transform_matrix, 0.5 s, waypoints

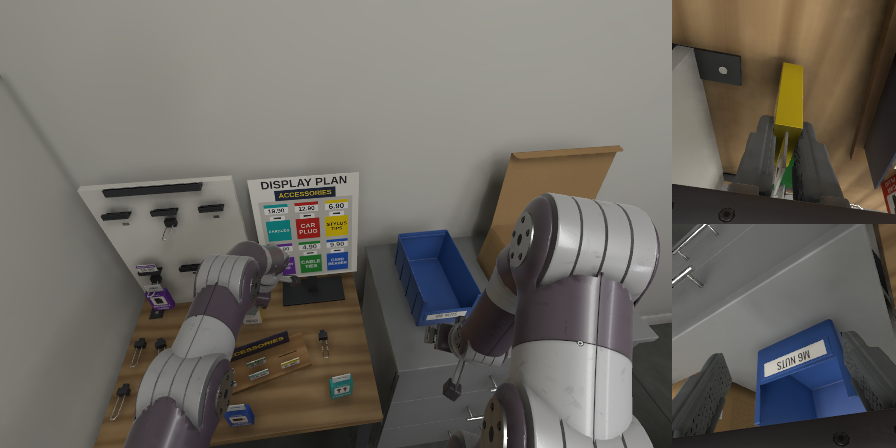R 338 -313 975, 43 -19 -88, 40 92 0, 94. L 587 150 835, 6 39 -92, -100 5 -4, 19. Base. Camera 26 -13 1654, 72 -10 -68, -14 -99 0
right matrix: -0.810 0.403 0.426 0.338 0.356 0.915 -0.188 -0.313 -0.466 -0.001 -0.885 0.975; gripper: 0.094
left matrix: -0.030 -0.998 0.058 0.587 -0.920 0.050 0.388 0.150 -0.390 -0.042 -0.920 0.835; gripper: 0.019
base: 0.000 0.000 0.000

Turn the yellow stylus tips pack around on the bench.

right matrix: -0.811 0.402 0.425 0.338 0.355 0.915 -0.189 -0.313 -0.465 -0.002 -0.885 0.975
left matrix: -0.492 -0.752 0.438 0.592 -0.724 0.633 0.275 0.152 -0.484 -0.182 -0.856 0.851; gripper: 0.018
